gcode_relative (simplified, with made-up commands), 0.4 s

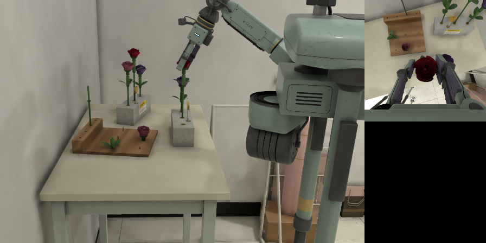R 526 -426 267, 46 -2 -89, -6 -100 -1, 47. Base. Camera 306 953 531, 15 -93 -32, -99 -16 2

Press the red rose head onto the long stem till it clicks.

G91 G1 X-0.3 Y-0.3 Z-0.7 A0.2 B0.0 C0.0 S62.8
